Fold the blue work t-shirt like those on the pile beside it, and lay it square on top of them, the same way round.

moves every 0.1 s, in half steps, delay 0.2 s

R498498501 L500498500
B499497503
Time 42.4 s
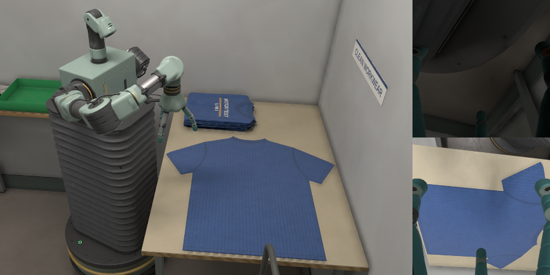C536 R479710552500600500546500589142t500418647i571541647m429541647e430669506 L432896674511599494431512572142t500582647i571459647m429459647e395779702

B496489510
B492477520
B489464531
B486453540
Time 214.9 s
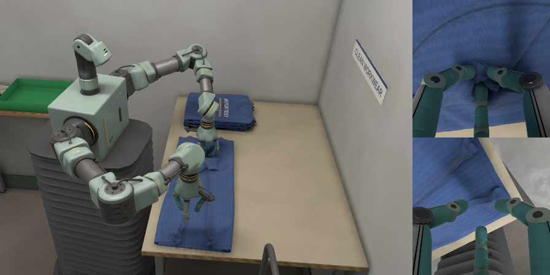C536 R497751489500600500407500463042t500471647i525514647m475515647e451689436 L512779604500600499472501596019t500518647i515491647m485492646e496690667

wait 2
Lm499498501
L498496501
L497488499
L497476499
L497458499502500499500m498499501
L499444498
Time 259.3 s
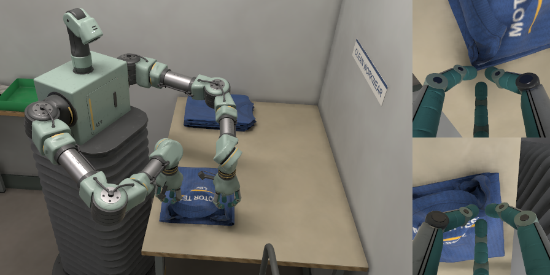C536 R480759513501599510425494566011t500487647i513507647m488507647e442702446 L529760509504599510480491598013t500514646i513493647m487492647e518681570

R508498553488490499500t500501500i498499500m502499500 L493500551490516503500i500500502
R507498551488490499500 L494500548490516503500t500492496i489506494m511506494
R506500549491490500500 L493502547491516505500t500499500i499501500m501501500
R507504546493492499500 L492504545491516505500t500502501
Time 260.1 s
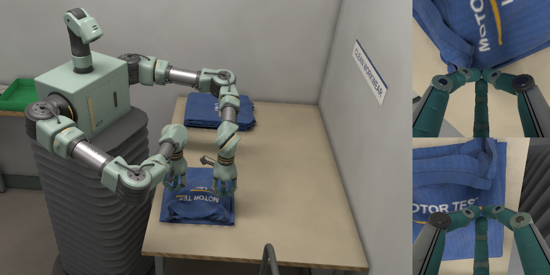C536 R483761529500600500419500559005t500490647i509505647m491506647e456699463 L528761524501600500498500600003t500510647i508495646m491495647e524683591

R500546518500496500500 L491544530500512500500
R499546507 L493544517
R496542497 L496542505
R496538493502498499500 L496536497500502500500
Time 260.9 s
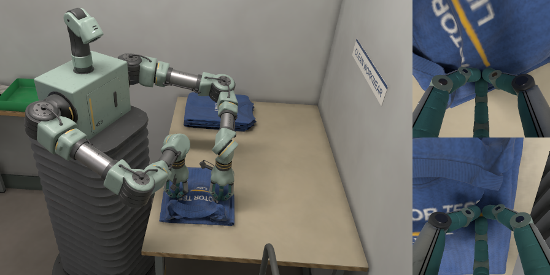C536 R484774533500600500417500555005t500490647i509505647m491506647e457707469 L527774530500600499506501600004t500510647i508495647m491495647e523692598

hold
R497498499
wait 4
R496498497 L496496497
R495498496
hold
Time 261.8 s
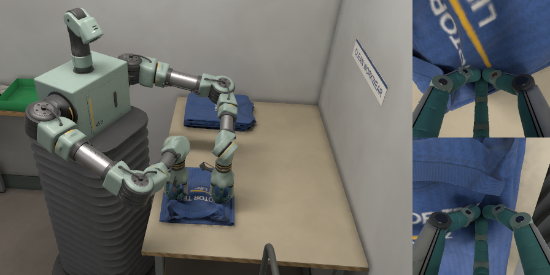C536 R484776532500600500416500555005t500490647i509505647m491506647e456708469 L527775530500600499506501600004t500510647i508496647m491495647e523693597

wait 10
L497498499
R498496496 L497498495
R498496492 L498498492
R497496486 L497496486
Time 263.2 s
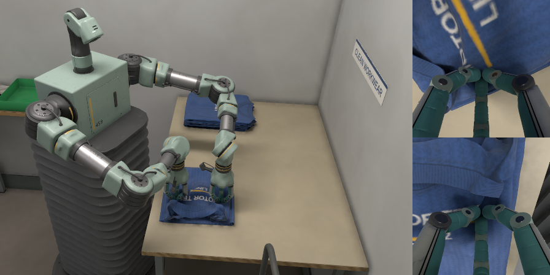C536 R484776532500600500416500555005t500490647i509505647m491506647e456708468 L527775530500600499506501600004t500510647i508496647m491495647e523693597

R495496478 L496496480
R494496472 L495496473
R494496467 L495496469
R493496465 L496494466502500499500
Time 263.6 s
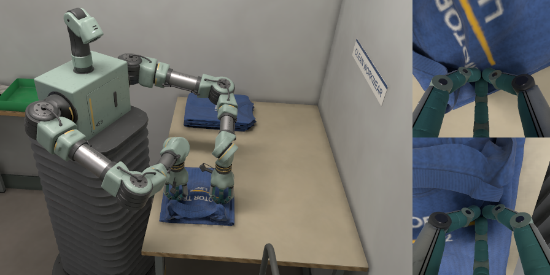C536 R484775530500600500416500555005t500490647i509505647m491506647e455708467 L527775528500600499506501600004t500510647i508496647m491495647e523693595

R494496463 L496494463
R494496463 L496494463
R494496463 L496496463
R492496464 L496496463
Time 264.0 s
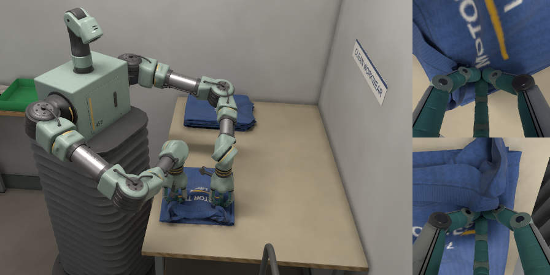C536 R483775524500600500416500555005t500490647i509505647m491506647e453707462 L526775523500600500507500600004t500510647i508496647m491495647e522693590

R492496464 L496496463
R492496464 L496496463
R494496463 L497496465
R494496463 L497496465
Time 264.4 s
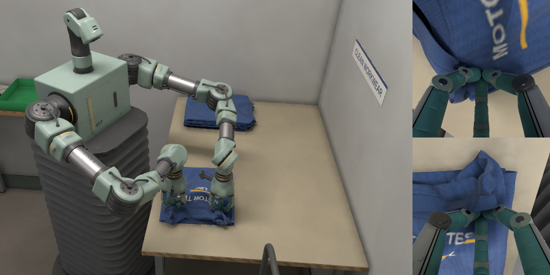C536 R482775518500600500416500555005t500490647i509505647m491506647e450706457 L526775517500600500507500600004t500510647i508496647m491495647e521694584

R494496463 L497496465
R494496463 L497496465
R495496464 L496496466
R494498467 L496496468
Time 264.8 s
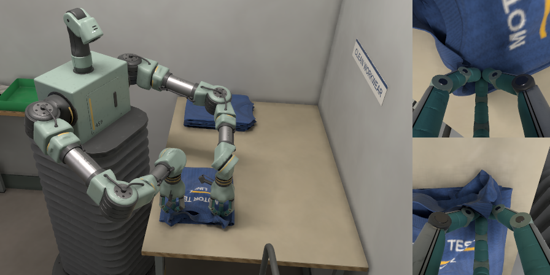C536 R481775512500600500416500555005t500490647i509505647m491506647e446705453 L526775511500600500506500600004t500510647i508496647m491495647e519694578

R494498472500502500500 L497496472
R495498478 L498496479
R497496486 L497496486
R498496492
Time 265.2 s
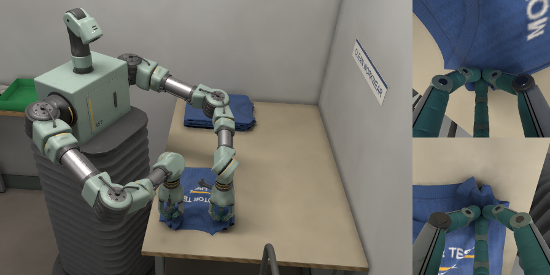C536 R481775506500600500417500555005t500490647i509505647m491506647e443704449 L526774505500600500506500600004t500510647i508496647m491495647e517695572

hold
hold
hold
hold
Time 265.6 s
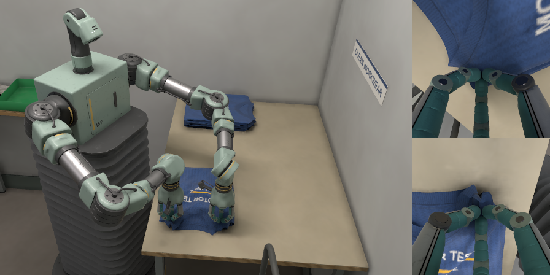C536 R481774504500600500417500556005t500490647i509505647m491506647e442704447 L526774503500600500507500600004t500510647i508496647m491495647e516695570

hold
R499498503
L499498503
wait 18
R497500499
R496502497 L498498501
R497504495 L498500501
R496506493 L499504498
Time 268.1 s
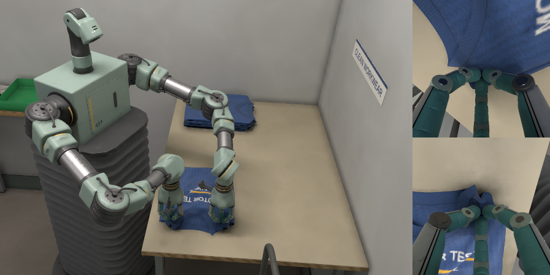C536 R481775504500600500417500556005t500490647i509505647m491506647e442704447 L526774503500600500506500600004t500510647i508496647m491495647e516695571

R494508489499498498500 L499506498
R493510488 L500506496500498500500
R492508489 L501502497
R489506492 L503500496
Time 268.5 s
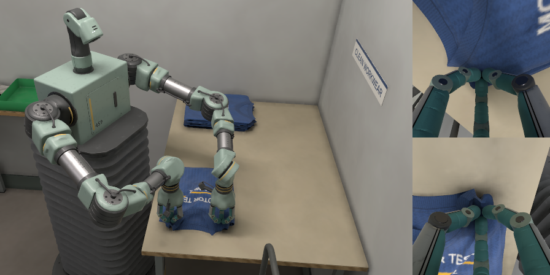C536 R480776503500600500417500555005t500490647i509505647m491506647e441704447 L526775503500600500506500600004t500510647i508496647m491495647e516696570

R483504498 L506498499
R478502501e485514492 L510498497
R473500501e484512491 L511498499
R470498500 L512498498
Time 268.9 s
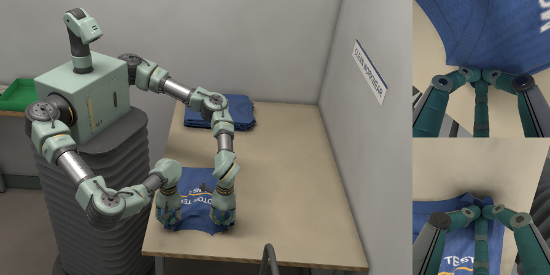C536 R479777502501600500416501555005t500490647i509505647m491506647e439705445 L527776502500600500506500600004t500510647i508496647m491495647e516696569

R473498501 L512498501
R479496502 L512496501
R484490504 L508490502
R491482505 L506484503
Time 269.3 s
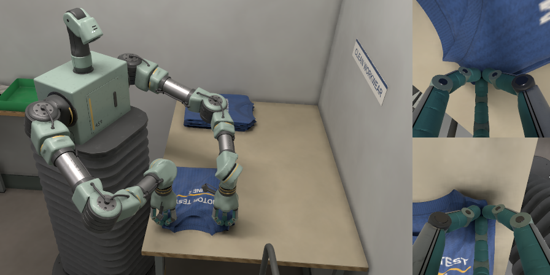C536 R474778501501600500416501555005t500490647i509505647m491506647e437707444 L529776502500600500506500600004t500510647i508496647m491495647e515697568

R495472507 L505474504
R496464509 L504468507
R499460514 L501464511
R500460518 L499466514
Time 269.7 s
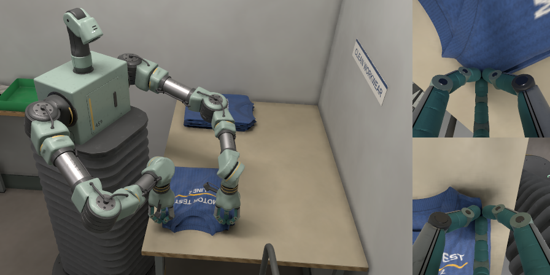C536 R473775502501600500416501555005t500490647i509505647m491506647e437706443 L531774502500600500506500600004t500510647i508496647m491495647e515696568

R508462523 L496466518
R514462526 L494464519
R520464533 L494466523
R522466533 L494468526
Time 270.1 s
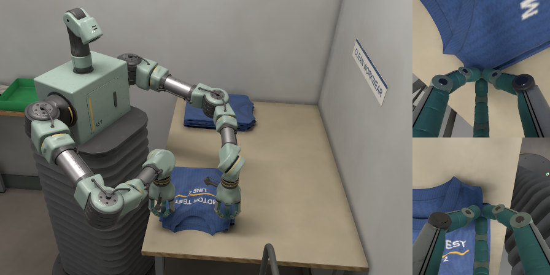C536 R474769505501600500416501555005t500490647i509505647m491506647e439702444 L531769504500600500506500600004t500510647i508496647m491495647e517692571

R522470533 L493470524
R520476530 L493474524
R515480524 L492480518
R512484518 L494484514
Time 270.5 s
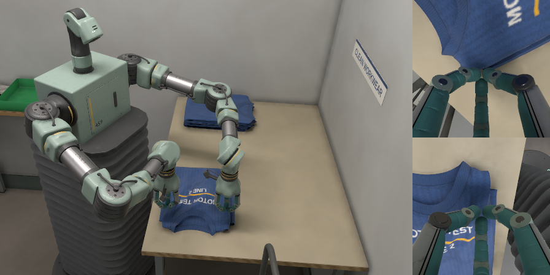C536 R477764510500600500416501555005t500490647i509505647m491506647e444699448 L530764507500600500506500600004t500510647i508496647m491495647e519689575

hold
L496492505
hold
hold
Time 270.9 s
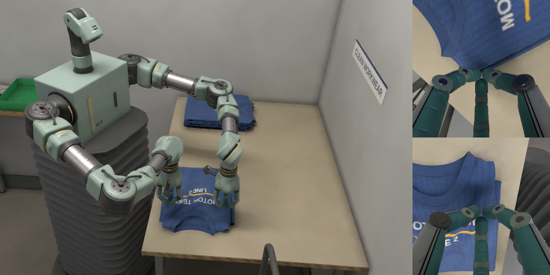C536 R479762513500600500416501555005t500490647i509505647m491506647e447698451 L529762509500600500506500600004t500510647i508496647m491495647e520687578

hold
Rt500496500i503502500m497501500 Lt500504500i504497500m496498500
R498498501t500488500i511506500m490506500 Lt500512500i511493500m489493500
Rt500480500i517510500m483510500 Lt500519500i518490500m483490500
Rt500479500i519511500m481511500 Lt500521500i519489500m481489500
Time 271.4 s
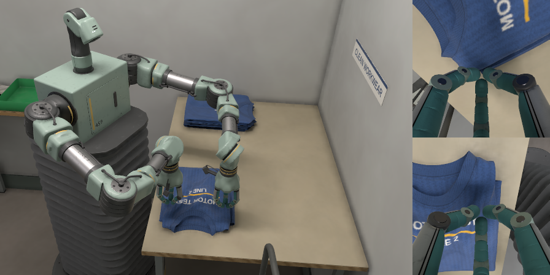C536 R480762513500600500416501555008t500488647i510506647m489506647e448698451 L529762510500600500506500600008t500513647i510494646m490494647e520687578

hold
hold
Li503498500m497498500
hold
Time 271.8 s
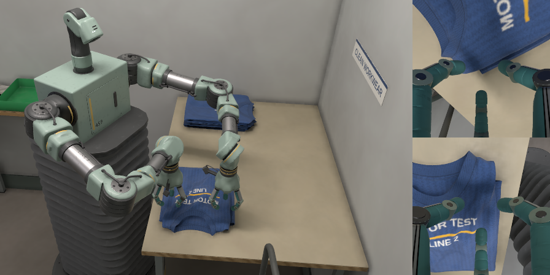C536 R480762513500600500416501555052t500465647i529517647m471517647e448698451 L529762510500600500506500600052t500535647i529483646m471483647e520687578

hold
L497498504
R498498501 L497500504
R500500500
R501502502 L497502504
R501504502 L497504504
R499506503 L497506504
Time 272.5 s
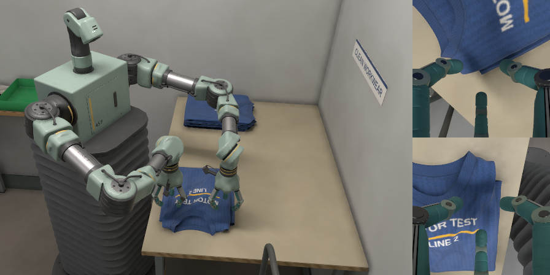C536 R480762513500600500416501555056t500464647i531518647m469518647e448698451 L529762510500600500506500600056t500536647i531482646m469482647e520687578

R498508501 L497508504
R498510501 L497510504
R500512500 L497512504
R500514500 L497512504
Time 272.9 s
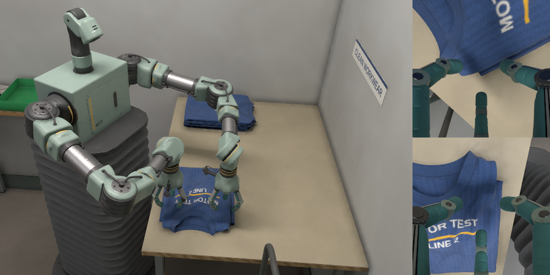C536 R480763513500600500416500555056t500464647i531518647m469518647e448699451 L529763510500600500506500600056t500536647i531482646m469482647e520688579

R498514501 L497514504
R498516501503500501500 L497514504
R498516501 L497516504
R498516501 L497516504500502500500
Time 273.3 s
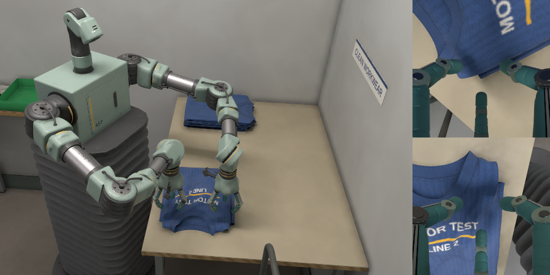C536 R480766513500600500416501555056t500464647i531518647m469518647e447700451 L529766511500600500506500600056t500536647i531482646m469482647e520689579

R498516501 L496516502
R498518501 L496518502
R498520501 L496520500
R498522501 L496522502
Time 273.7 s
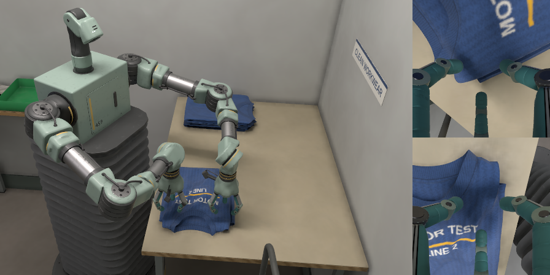C536 R480769513500600501416500555056t500464647i531518647m469518647e446703452 L529769511500600500506500600056t500536647i531482646m469482647e520691579

R498524501 L498524501
R498526501 L498524501
R498524501 L498524501
R496522502 L496522502
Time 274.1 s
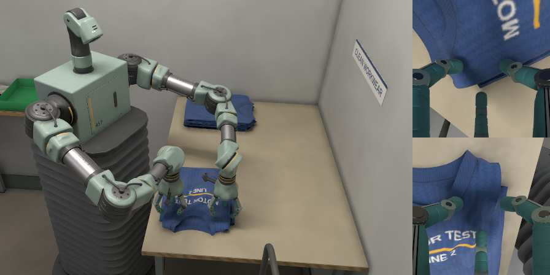C536 R480773513500600501416499555056t500464647i531518647m469518647e446705452 L529773511500600500506500600056t500536647i531482646m469482647e519694578

R498516501 L498516501
R498512501 L498510501
hold
hold
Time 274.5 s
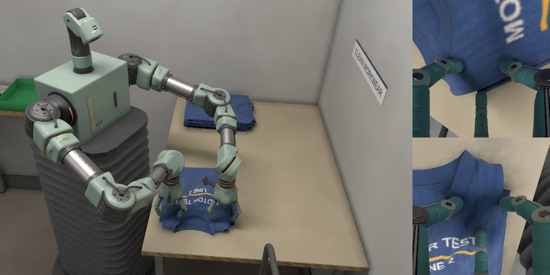C536 R480777513500600501416499555056t500464647i531518647m469518647e445708453 L529777511500600500506500600056t500536647i531482646m469482647e519697578

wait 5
R498500501 L496500502
R498504501 L498502501
R498506501 L498504501
R498506501 L498502501
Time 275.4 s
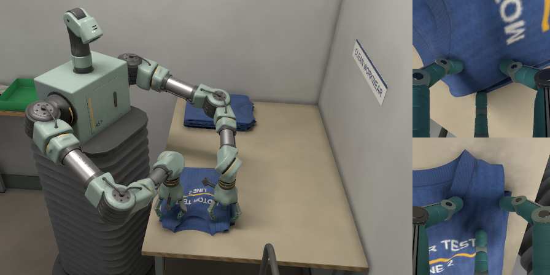C536 R480778513500600501416500555056t500464647i531518647m469518647e445708453 L529778511500600500506500600056t500536647i531482646m469482647e519697578

R498506501
R498506501 L496500500
Rt500499499 L496502502t500500499
hold
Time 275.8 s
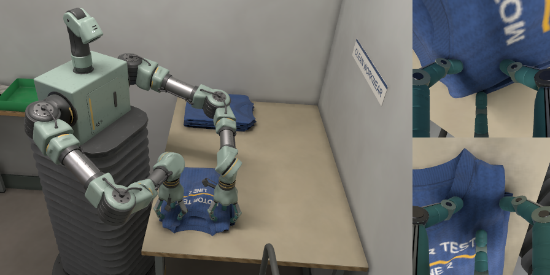C536 R480779513500600501416500555056t500464647i531518647m469518646e445709453 L529778511500600500506500600056t500536647i531482646m469482647e518698578

L498502501
R498502501 L498502501i501500500
L498502501
Rt500500501 L498502501
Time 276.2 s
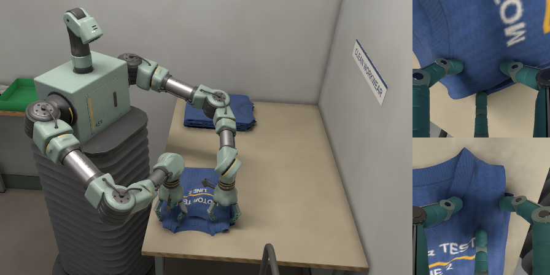C536 R480780513500600501416500555056t500464646i531518647m469518646e445709453 L529779511500600500507500600056t500536646i531482646m469482647e518698578

R498502501 L498502501t500500501
hold
Rm499500501 Li501499501
Lt500499500
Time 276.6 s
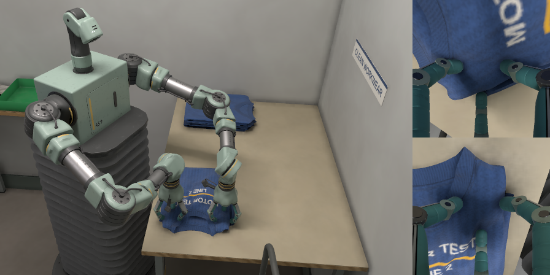C536 R480780513500600501416500555055t500464647i531518647m469518646e445710453 L529779511500600500507500600056t500536646i531482646m469482646e518699578

Lt500499500
R497502499m498501501
hold
hold
hold
Ri501500499
Li502500500
Rt500499500i501500500m498501500
Li502500501
hold
Rm498500500
hold
hold
Rm498501501
Rt500499501 Li502500500
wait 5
Rm498500501
Lt500501500
R498504501 L498502501
L498504501
L498506501
Rt500498500 Lt500499500i501499501
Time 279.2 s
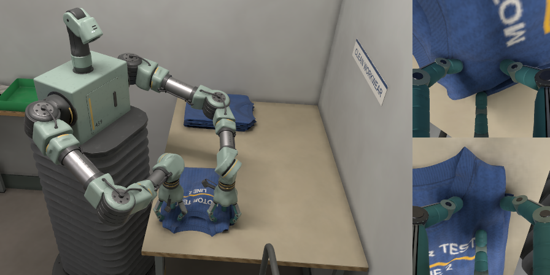C536 R480780513500600501416500555056t500464647i532518646m469518647e445710453 L529779511500600500506500600056t500537647i532482647m469482646e518699577

R498506501
L498504501
Rt500499500
Rm497501501 L498506501
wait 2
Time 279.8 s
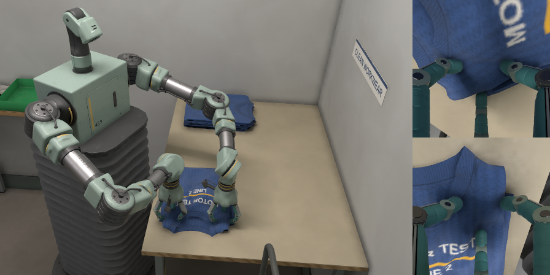C536 R480780513501600501416500555056t500464646i532518646m469518647e445710453 L529780511500600500507500600056t500536647i531482647m469482646e518699577

hold
Li501499500
Lt500499500
Rt500502500i497499500m501499500 Lt500496500i497501500m503501500
Rt500504500i496498500m504498500 Lt500495500i496502500m504502500
R500504500i496498500 L496504502t500495500
R500504500t500504500i496497500m504497500 L495504503t500495500i496502500m504502500
R500504500t500504500i496497500m504497500 Lt500495500m504502500
R502504499i496497500 L495506503t500495500i497502501m504502500
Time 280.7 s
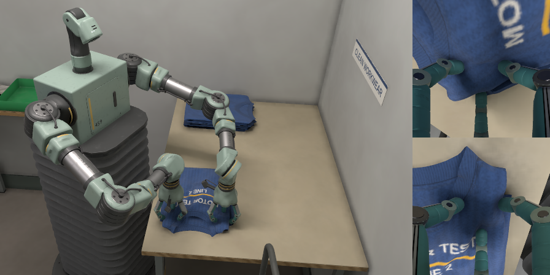C536 R481780513501600501416500555051t500466646i529517646m471517646e445710453 L529780511500600500507500600050t500533647i529483646m472484646e518699577

Rt500504500i496498500m504497500 Lt500495500i497502501m504503500
R502506499t500504500i495498500 L495504503t500495500i497503500m504503500
R502506499i495497500m504497500 L495504503t500494500i496503500m504503500
R502504499t500504500 L495504503t500494500i496503500m504503500
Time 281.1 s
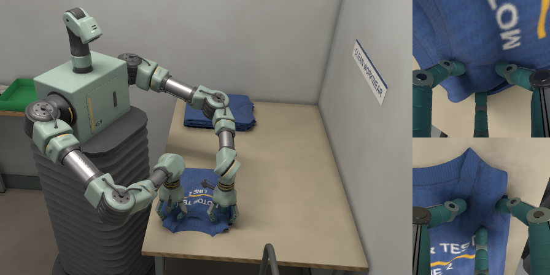C536 R481780513501600501416500555044t500470646i525514647m474516646e445710453 L528780511500600500507500600043t500529647i527484647m476486647e518699577

R502504499t500504500i495497499m504497500 L494504501t500494500i496503500m505503500
R502506499t500504500i495497499 Lt500499499i496503500m505503500
R502506499t500504500i495497499m504497500 L495506503i496504500m505503500
R502504499t500504500i495497500 L495504503i496504500m505503500
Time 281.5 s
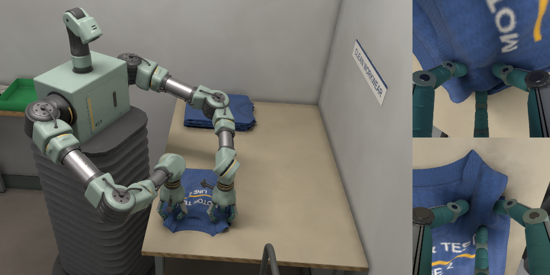C536 R482780513501600501416500555037t500473646i521512647m476515646e445710454 L528780511500600500507500600034t500525647i524485647m480489647e518699577

R502504499t500504500m504496500 L495504503i495504500m506503500
R503506501t500505500i495497500m504496500 L495504503m506503499
R503506501t500505500i494496499m504496500 L495506503i495504500m507503499
R503506501t500501500i494496499m500498500 Li499501499m507503499
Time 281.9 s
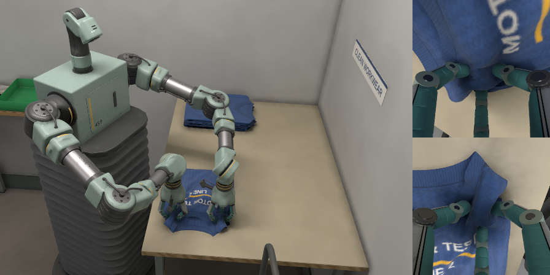C536 R482780513500600501416500555031t500476647i518511647m478514647e445710454 L527780511500600500507500600029t500526646i521487647m485492648e518699578

R502506499t500499500i493496499 L496504505t500500501m506503499
Rt500505498i493496496m506495497 L496504505m507504499
R502504499t500516493i481489488m519488490 Li500501500m507504499
Rt500525487i472483478m529482481 L497506504t500500499m507504498
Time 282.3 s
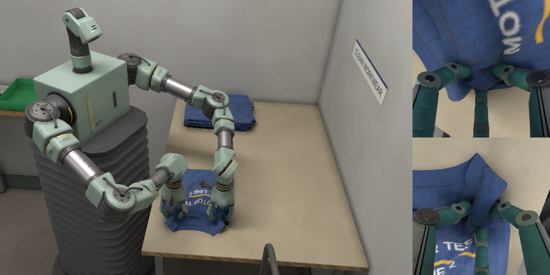C536 R483780513500600501416500555028t500477647i515509648m479513647e446710454 L526780511500600500507500600025t500526647i520488647m489494648e518699578

Rt500525486i472483476m529483479 Lm508505498
R498504501i475484479m524486483 Lt500495498i495503498m508505495
L496504505t500484494i482510491m519511486
Lt500475489i472516482m529516474
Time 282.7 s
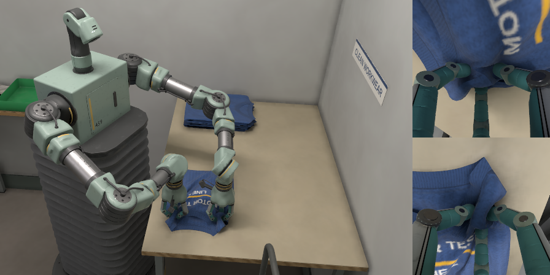C536 R483780513500600501416500555011t500484644i508506644m489507643e446710454 L527780511500600500507500600023t500526646i521488647m493496648e518699578

R497504499 Lt500476488i470517480m529516473
Li472514481
hold
hold
hold
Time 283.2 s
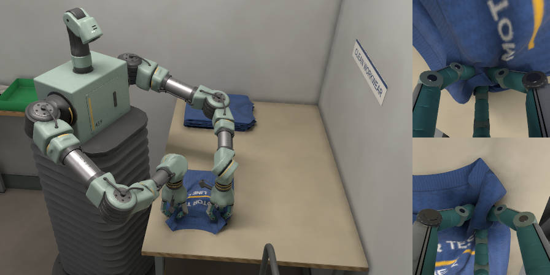C536 R483780513500600501416500555010t500484644i508506643m489507643e446710454 L526780511500600500506500600009t500517644i516493644m498500644e518699578

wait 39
R496498502 L499496503
R496492502 L499490503
R497480504498502501500 L498478505
R498470505 L499468507
R498458510 L498458510
R498452513 L498452513500498500500
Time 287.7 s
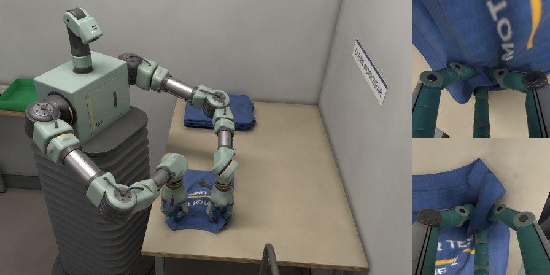C536 R483779513500600501417500555010t500484644i508506644m489507643e446709454 L526779511500600500506500600008t500517644i516493644m498500644e518698578

R500450516 L499450514
R500450516 L500448516
R499450519 L500450518
R500450521 L500450521
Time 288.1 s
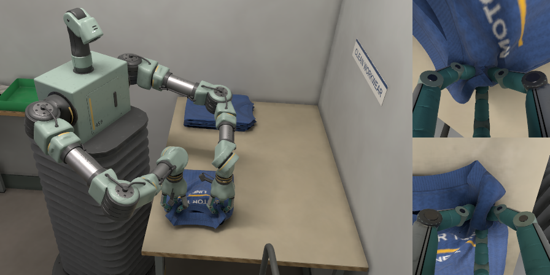C536 R483773514500600500417500556010t500484644i508506643m489507643e448705455 L526772513500600500506500600008t500517644i516493644m498500644e520694581

R499452523498500501500 L499452523
R500452525 L499452523
R499452528 L500452525
R499454528 L499454528
